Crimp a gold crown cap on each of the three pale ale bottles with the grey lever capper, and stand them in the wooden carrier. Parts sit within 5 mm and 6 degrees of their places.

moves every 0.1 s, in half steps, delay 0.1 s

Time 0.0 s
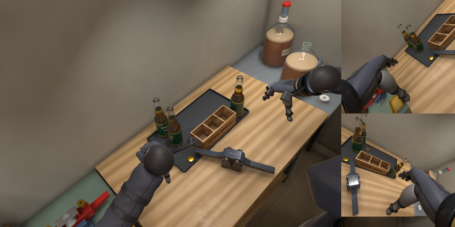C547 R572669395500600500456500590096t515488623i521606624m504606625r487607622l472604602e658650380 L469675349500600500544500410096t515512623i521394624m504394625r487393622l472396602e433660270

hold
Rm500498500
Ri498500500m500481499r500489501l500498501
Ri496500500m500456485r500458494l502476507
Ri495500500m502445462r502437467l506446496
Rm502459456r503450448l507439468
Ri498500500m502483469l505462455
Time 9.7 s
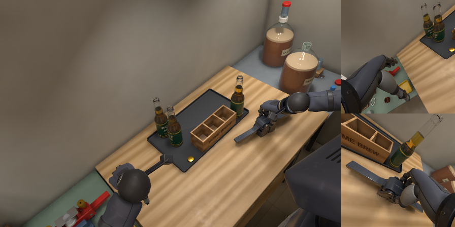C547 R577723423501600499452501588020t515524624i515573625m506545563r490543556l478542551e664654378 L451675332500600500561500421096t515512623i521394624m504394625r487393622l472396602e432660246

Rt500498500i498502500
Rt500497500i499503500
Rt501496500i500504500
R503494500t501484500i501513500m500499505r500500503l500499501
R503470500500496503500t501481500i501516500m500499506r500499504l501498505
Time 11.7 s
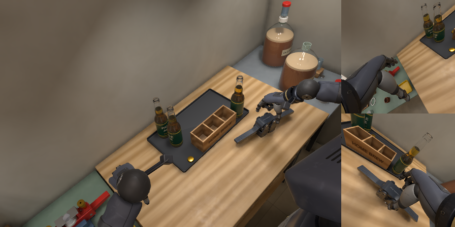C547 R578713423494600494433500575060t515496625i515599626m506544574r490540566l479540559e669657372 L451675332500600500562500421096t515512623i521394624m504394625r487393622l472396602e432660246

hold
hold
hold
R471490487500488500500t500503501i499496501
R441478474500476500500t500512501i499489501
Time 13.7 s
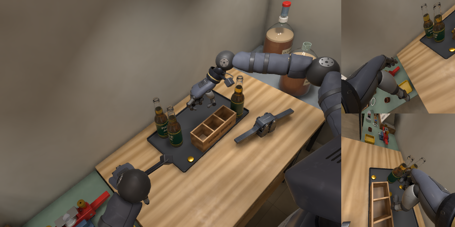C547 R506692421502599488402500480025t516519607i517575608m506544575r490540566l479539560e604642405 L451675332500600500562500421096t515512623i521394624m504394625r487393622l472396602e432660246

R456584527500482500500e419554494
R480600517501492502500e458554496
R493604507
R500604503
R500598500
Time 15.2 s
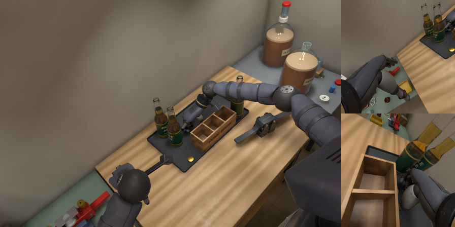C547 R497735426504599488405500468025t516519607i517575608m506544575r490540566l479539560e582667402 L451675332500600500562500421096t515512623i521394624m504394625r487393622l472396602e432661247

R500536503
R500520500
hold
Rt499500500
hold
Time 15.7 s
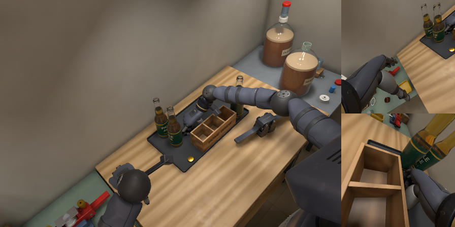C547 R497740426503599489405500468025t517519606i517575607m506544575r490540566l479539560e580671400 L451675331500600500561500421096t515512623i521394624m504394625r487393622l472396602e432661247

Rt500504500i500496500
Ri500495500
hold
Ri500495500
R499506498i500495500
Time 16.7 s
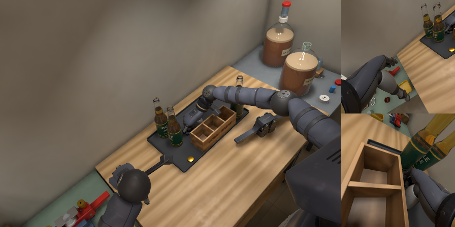C547 R497740426504599489405500468016t517523606i517565608m506544574r490540566l479539560e580671400 L451675332500600500562500421096t515512623i521394624m504394625r487393622l472396602e432661247

Rt500503499i501497498m500500499r500500499l500501499
Rt500505498i501494497m500500497r500500497l501500497
R499504498t500506498i501493497l501500497
R499492498m500500497r500500497l501500497
R499474498m500500497r500500497l501500497
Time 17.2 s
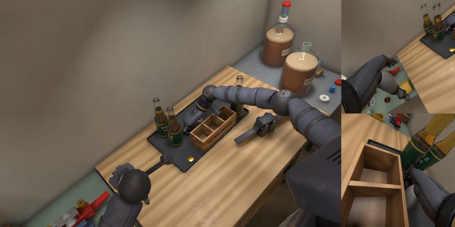C547 R497740426504599489405500468015t517525607i517566608m506544572r490540564l479539557e580671400 L451675332500600500562500421096t515512623i521394624m504394625r487393622l472396602e432661247

R500442500m500500497r500500497
R502414499m500500497r500500497l500500498e518446514
R508398501500504500500m500500497r500500497l500500498
R517394507500508500500
R536402516500514500500m500500497r500501498l500501498
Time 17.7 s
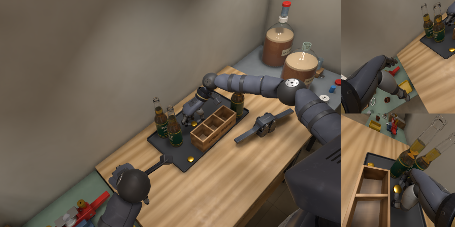C547 R498720427503599489405500470014t518525607i517566608m506544567r491540559l479539554e584661403 L451675332500600500562500421096t515512623i521394624m504394625r487393622l472396602e432661246

R555410524499522498500e570442508
R570420531499528498500m500500497r499501498
R576428534500532500500
R580432536500534500500t499504497m500501498r499501499l500501499
R582432534500534500500
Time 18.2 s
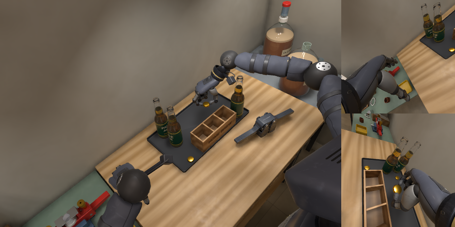C547 R515698434501599488400500494015t518525607i517566608m506544563r490541557l479540552e604647405 L451675332500600500561500421096t515512623i521394624m504394625r487393622l472396602e432661247

R582432534499534498500e575466485
R580432536497534500500r500502499l500501500e568464481
R579432534500532500500
R579434534500532500500
R580442536500534500500
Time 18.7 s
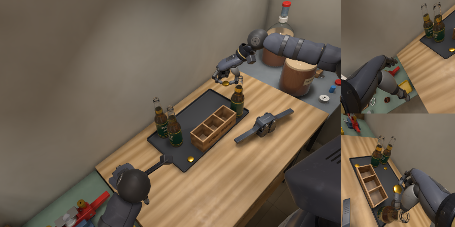C547 R537679444497599488403500526015t518525607i517566608m506545562r490543556l478542551e625638401 L451675332500600500562500421096t515512623i521394624m504394625r487393622l472396602e432661247

R576458534500532500500
R552498521499522498500
R525530511499510498500
R506530505
R501514502502500499500
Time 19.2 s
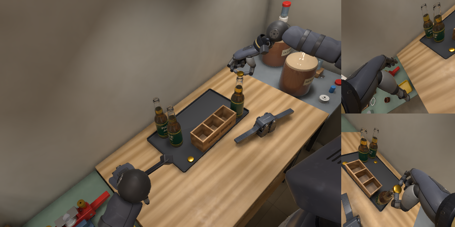C547 R551676450494599488411500545015t518525607i517566608m506545562r490543556l478542551e636638397 L451675332500600500562500421096t515512623i521394624m504394625r487393622l472396602e432661247

hold
hold
hold
hold
R498514501
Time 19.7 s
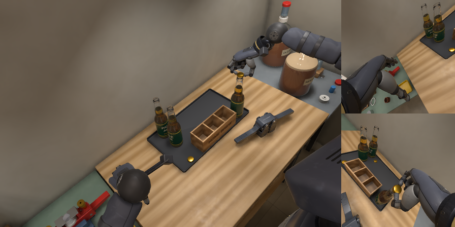C547 R551677450495599489411500545015t518525607i517566608m506545562r490543556l478542551e637639397 L451675332500600500562500421096t515512623i521394624m504394625r488393622l472396602e432661247

R498526504
R500520503e500500500
Rt498504497
hold
hold
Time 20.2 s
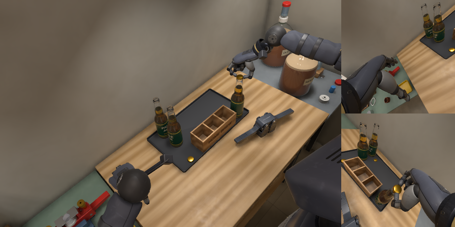C547 R550681451495599489411500545015t517525607i517566608m506545562r490543556l478542551e636639397 L451675332500600500561500421096t515512623i521394624m504394625r487393622l472396602e432661247

Rt499503499i501494498
R500498500t500501499i501498499
Rt500499500i500501500
Rt500497500i499502500
Rt500496500i499504500
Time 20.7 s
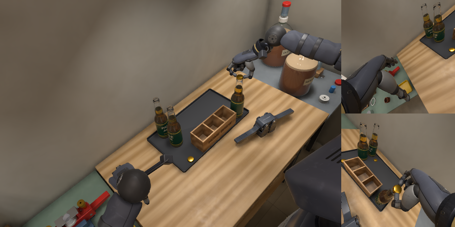C547 R550680451495599489411500545016t517525607i518566608m506545562r490543556l478542551e636639397 L451675332500600500562500421096t515512623i521394624m504394625r487393622l472396602e432661247

R499496498t499494500i499507500m500499502r500499501l500499501
R488482487500494500500i499507499m500499506r500499502l500500503
R472470471502486499500m500499508r500498506l500499504
R449488450502476499500t500500499m500499507r500499504l501497504
R432514433503468498500m500500506r500497504l501498505
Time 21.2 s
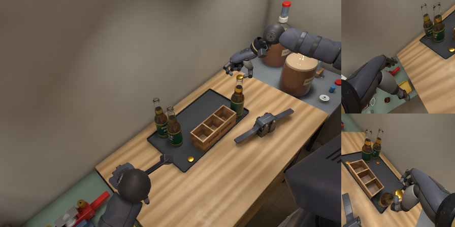C547 R546676447496599490408500539026t516518607i516575608m506543569r490541560l478541554e635638398 L451675332500600500562500421096t515512623i521394624m504394625r487393622l472396602e432661247

R425526428504464499500r500498503e467496512
R427528427503462500500r500499503e462496513
R429528426503464500500l501500502e456498515
R427528427504464499500
R427526427506464501500r500501501
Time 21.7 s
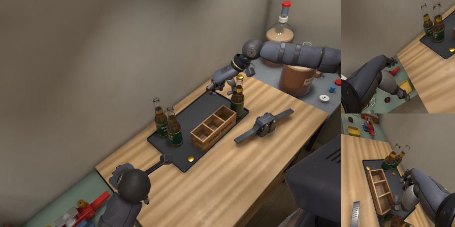C547 R527683427500600493400500506025t516519606i516575608m506544574r490539564l479539559e625638401 L451675332500600500561500421096t515512623i521394624m504394625r487393622l472396602e432661247

R427528427504464502500r500501501
R428528429503464500500r500501501e435508513
R428530429503464500500e433506509
R431538432504466502500e431514508
R435548434502468503500e432522505
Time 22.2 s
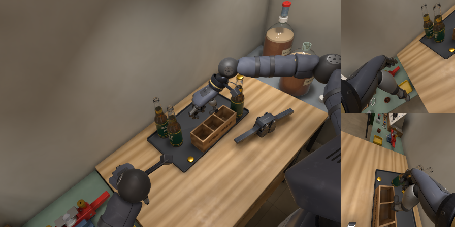C547 R507692407502600497404501471025t516519606i516575608m506544574r490540566l479539560e608639404 L451675332500600500562500421096t515512623i521394624m504394625r487393622l472396602e432660246

R441560439502470503500
R450572448504474502500
R459584458503480500500
R469592468501484502500e456548497
R481598481501490502500e468546496
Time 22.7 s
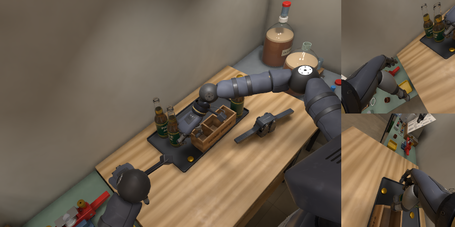C547 R493711392501600499414501449025t516519606i516575608m506544574r490540566l479539560e591649405 L451675332500600500562500421096t515512623i521394624m504394625r487393622l472396602e432661247

R490594490501494502500
R496578495
R499556498
R500530500
R500512500
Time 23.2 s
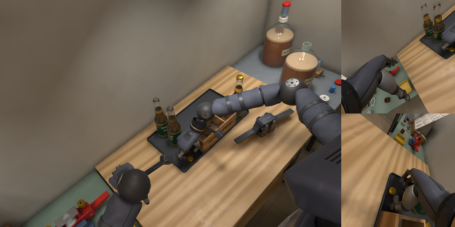C547 R491732390500600500416500445025t516519606i516575608m506544574r490540566l479539560e585661404 L451675332500600500562500421096t515512623i521394624m504394625r487393622l472396602e432661247

hold
hold
hold
R500516500
R500532500
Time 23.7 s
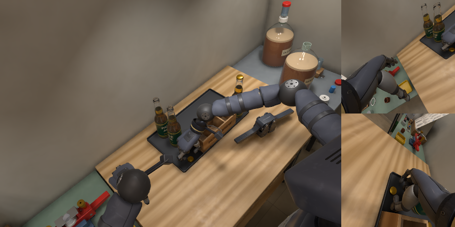C547 R491732391500600500416500446025t516519606i516575608m506544574r490540566l479539560e585662403 L451675332500600500561500421096t515512623i521394624m504394625r487393622l472396602e432661247

R502538499e492518496
R500534500e492514496
R500522500
hold
Ri500500501
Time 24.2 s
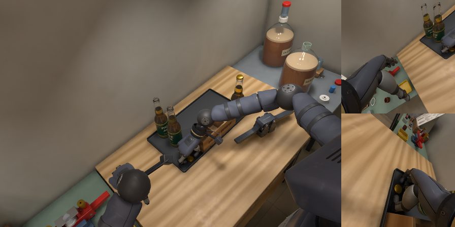C547 R491740390500600500416500446025t516519606i516575607m506544574r490540566l479539560e584666402 L451675332500600500562500421096t515512623i521394624m504394625r487393622l472396602e432660246

hold
Rt500503500i500497501
Rt500504501i500496501
Ri500495501
Rt501502500i501495500
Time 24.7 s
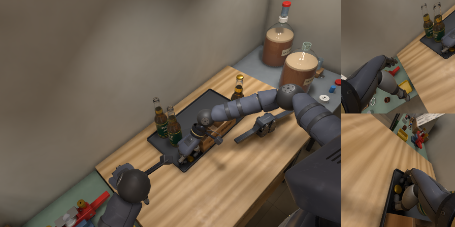C547 R491740390500600500416500446021t516522607i517573607m506544574r490540566l479539560e584666403 L451675331500600500562500421096t515512623i521394624m504394625r487393622l472396602e432660246

Ri501495500
Rt501503499i501495500
Rt500503500i500495500
Rt500503500i500495500
hold
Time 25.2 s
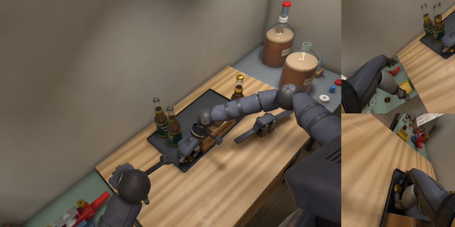C547 R491740390500600500416500446015t517525606i517567607m506544574r490540566l479539560e584666402 L451675332500600500562500421096t515512623i521394624m504394625r487393622l472396602e432660246

Rt500500499i500499500l500500499
Rt500503499i500497499m500500498r500500498l500500498
Rt500505498i501495498m500500497r500500497l500500497
R503500500m500500497r500500497l501500497
R503490500t500506498i501493498m500500497r500500497
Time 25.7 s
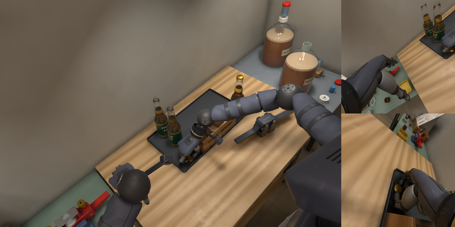C547 R491740390500600500416500446014t517526606i517567607m506544571r490540563l479539558e584666403 L451675332500600500561500421096t515512623i521394624m504394625r487393622l472396602e432660246

R502474499m500500497r500500497l501501498
R500450500500508500500m500500497r500500497l500500498
R500428500500516500500
R500412500500522500500m500500497r500501497l500500498e519432509
R500404500500524500500e518422504
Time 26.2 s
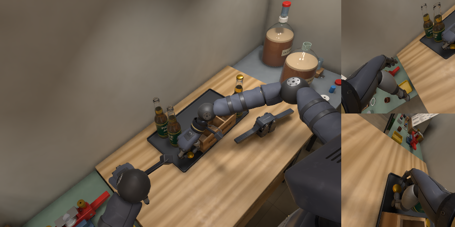C547 R491728390500600500412500452014t517526607i517567608m506544567r490540560l479539554e586659404 L451675332500600500561500421096t515512623i521394624m504394625r487393622l472396602e432660246

R500400500500526500500m500500497l500501498e520424500
R502400499499526498500m500501497r499501498l500501498e518430497
R502400499499526498500e517430493
R500400500500526500500e515430489
R498400501500526500500r500502499l500501499e512432486
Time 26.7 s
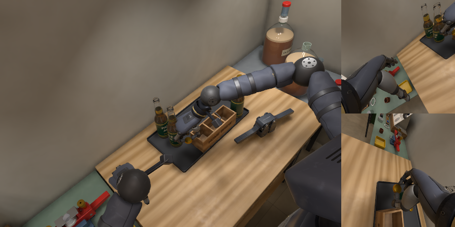C547 R491701390500600500403500475014t517526607i517567608m506545563r490541556l478541552e591639404 L451675332500600500562500421096t515512623i521394624m504394625r487393622l472396602e432660246

R496400505500526500500e510436483
R489408518500528500500e499444481
R477418536500532500500e486452481
R464440559500532500500e469472485
R455462575500530500500e456488487
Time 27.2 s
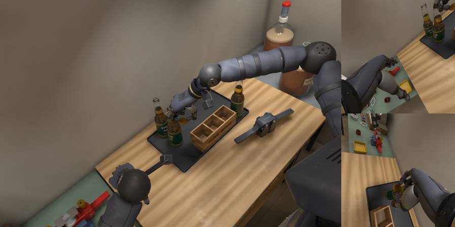C547 R488676396500600500400500503014t517526607i517567608m506545563r490543556l478542551e592623399 L451675332500600500562500421096t515512623i521394624m504394625r487393622l472396602e432660246

R452480580500528500500e447498489
R455492575500524500500e446506490
R469510552500520500500
R484526526500516500500
R495522511501510502500
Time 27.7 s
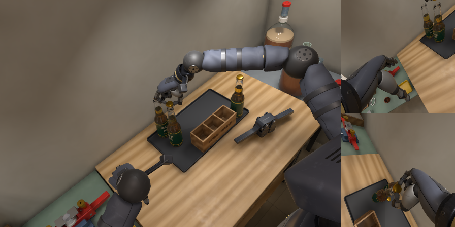C547 R477674414500600499403501525014t517526607i517567608m506545563r490543556l478542551e579623396 L451675332500600500562500421096t515512623i521394624m504394625r487393622l472396602e432660246

R498510504
hold
hold
hold
R500510500
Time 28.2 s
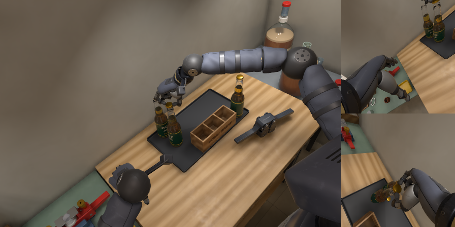C547 R476676415500600499404500528014t517526607i517567608m506545563r490543556l478542551e579624396 L451675332500600500562500421096t515512623i521394624m504394625r487393622l472396602e432660246

R501520502
R501524502
R501520502
R501512502
hold
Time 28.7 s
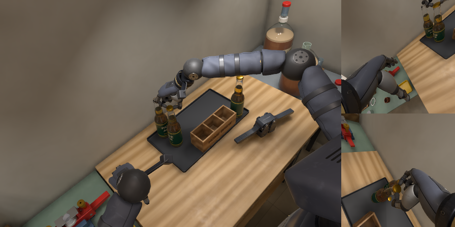C547 R476680415499600499404500528014t517526607i517566608m506545563r490543556l478542551e579626397 L451675332500600500562500421096t515512623i521394624m504394625r487393622l472396602e432660246

R500504500
hold
Rt501504499i501495498
Rt500501499i500498499
R500502500t500499500i500501500
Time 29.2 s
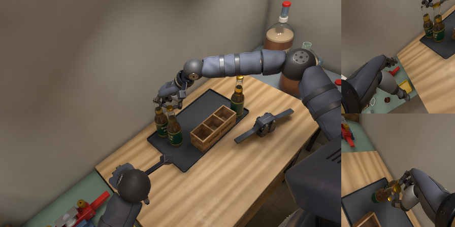C547 R476680415499600500404500528014t517526607i517566608m506545563r490543556l478542551e579626397 L451675332500600500562500421096t515512623i521394624m504394625r488393622l472396602e432660246

Rt500497500i500502500
R500496500t499496500i499504500
R500470500t499495500i499505500
R500438500t498490503i498512502m500499505r500498504l501499504e499470488
R503412500500502500500t498487511i498515513m500498507r500499504l500499503
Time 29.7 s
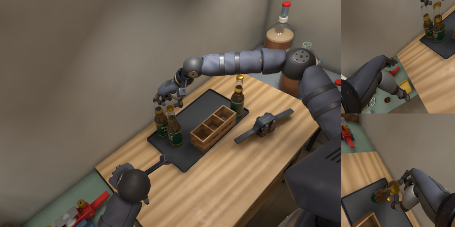C547 R476676415500600499404500528022t516521606i517571608m506545563r490543556l478542551e579625397 L451675332500600500562500421096t515512623i521394624m504394625r487393622l472396602e432661246

R508412504496506498500t499487513i499511512m500499508r500498507l501498506
R523470518486514498500t499492509m500500506r500499504l500500503
R535540531479522498500i500503502m500501504r500500503l500500503
R538582539477528499500t499499501r500500502l500500502e525534521
R533594538476530500500t501500501i500502501r500499503e520538520
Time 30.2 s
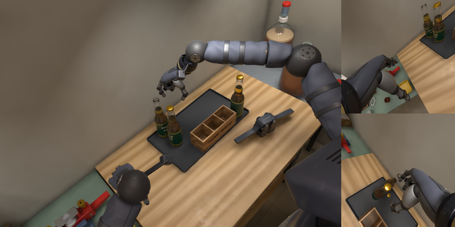C547 R481670419500599488408505540043t514507620i515586621m506544573r490541563l478540557e581622396 L451675332500600500562500421096t515512623i521394624m504394625r487393622l472396602e432660246

R521594536476528500500m500500501r500500502e509546519
R508594539475528503500r500500502l501500501e493554517
R495596541476530505500r500500501
R485596541478530504500
R480598537481526504500l500499501
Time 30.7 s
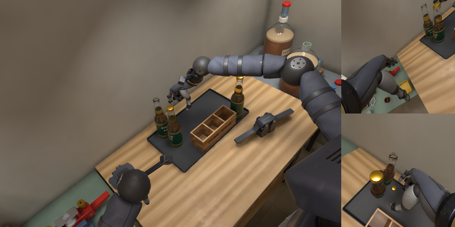C547 R484696429492594467422515561044t515507621i515587621m506544574r490540566l479540559e582635401 L451675332500600500562500421096t515512623i521394624m504394625r487393622l472396602e432661246

R481600531484522505500
R485602523488518504500e465568493
R492598516492512503500e473560490
R496580508497506502500
R498558504
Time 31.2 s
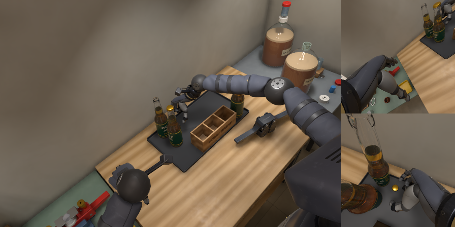C547 R480722435483589457433522571044t515507621i515587621m506544574r490540566l479539560e572654400 L451675332500600500562500421096t515512623i521394624m504394625r487393622l472396602e432661247

R500530503
R500510500
hold
hold
R500500500
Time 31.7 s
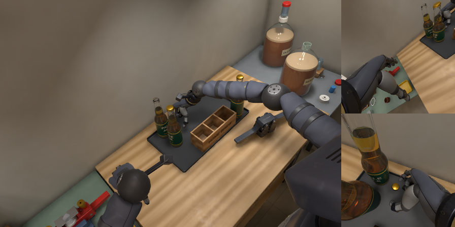C547 R479728436483589457433521571044t515507621i515587621m506544574r490540566l479539560e570660399 L451675332500600500561500421096t515512623i521394624m504394625r487393622l472396602e432660246

hold
R500502500
R500512500
R502522499
R502526499
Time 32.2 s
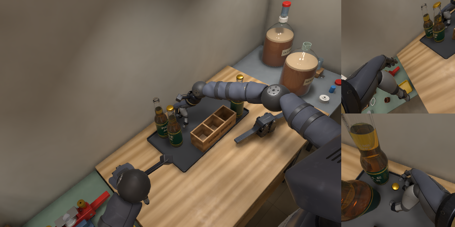C547 R479730436483589457433521571044t515507621i515587621m506544574r490540566l479539560e570661398 L451675332500600500562500421096t515512623i521394624m504394625r487393622l472396602e432660246

R502522499501502502500
R505512489
R509502481
R512500472
R514500468e527476513
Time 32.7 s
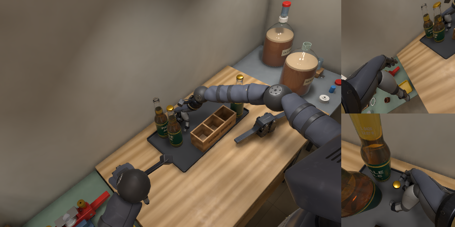C547 R481734433482589458433520572044t515507621i515588621m506544574r490540566l479539560e572662399 L451675332500600500562500421096t515512623i521394624m504394625r487393622l472396602e432660246

R512500469e521472509
R511500475
R508498484
hold
R500500500
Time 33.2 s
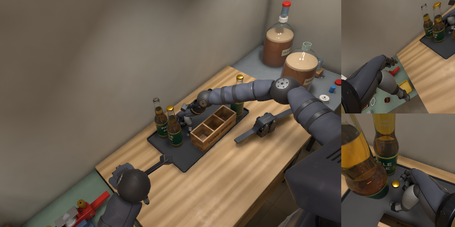C547 R484734426482589458433520572044t515507621i515588621m506544574r490540566l479539560e578656402 L451675332500600500561500421096t515512623i521394624m504394625r487393622l472396602e432660246

hold
R500498500t500501497i500496494
R498484504503498500500t500509489i501488486
R496472508504496502500t501512486
R490480507510494503500t500507495i500501500
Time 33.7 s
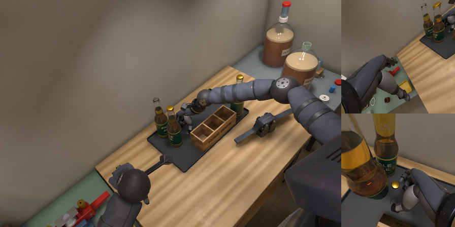C547 R483732427482589459433519571033t516513614i516578611m506544574r490540566l479539560e578656402 L451675332500600500562500421096t515512623i521394624m504394625r487393622l472396602e432660246

R487498502515492507500t500502499i500499500m500500498r500500498l500501498
R482504499517490507500t500500498i500498498m500500501r499500500l501500500
R483506500516490505500t500500496i500498495m500500501r500500501
R484504499515492507500t500500497i500499498m500500501r500500501l500500501
R487504499512494506500t500499500i501498499
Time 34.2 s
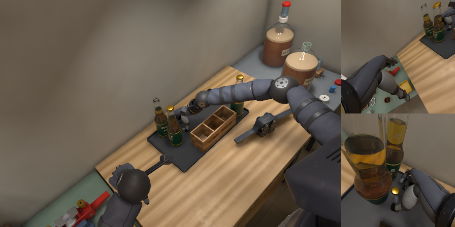C547 R479731428480593469426506567027t516517607i516576608m506544575r490540566l479539560e577655401 L451675332500600500562500421096t515512623i521394624m504394625r487393622l472396602e432660246

R493502500508496504500t500502500i500499500
R498502501504498502500
hold
R500500500
Rt500500499
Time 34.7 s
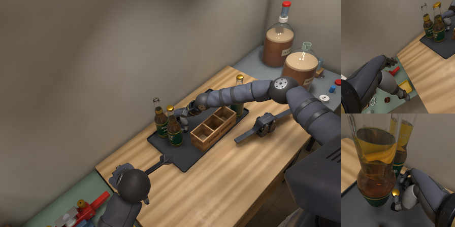C547 R477732428478594474424501565025t516519607i516575608m506544574r490540566l478539560e577655401 L451675332500600500562500421096t515512623i521394624m504394625r487393622l472396602e432660246

hold
R500502500
R500518500
R502532499501502502500e493512497
R502538499e488514497
